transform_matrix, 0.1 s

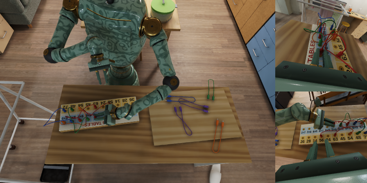R 385 72 1077, 54 38 -75, 58 -81 1, 25. L 556 88 944, 30 -82 -49, -94 -34 0, 12. Base. Camera 763 375 1849, -45 -12 -89, -33 94 4
right matrix: 0.607 0.584 0.538 0.385 0.446 -0.811 0.378 0.072 0.658 0.010 -0.753 1.077; gripper: 0.025
left matrix: 0.170 -0.939 0.300 0.556 -0.457 -0.344 -0.820 0.088 0.873 0.002 -0.488 0.944; gripper: 0.012
base: 0.000 0.000 0.000

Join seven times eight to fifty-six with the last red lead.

right matrix: 0.608 0.584 0.538 0.386 0.446 -0.812 0.378 0.072 0.658 0.010 -0.753 1.077
left matrix: 0.173 -0.938 0.299 0.556 -0.463 -0.346 -0.816 0.089 0.869 0.003 -0.494 0.934; gripper: 0.000
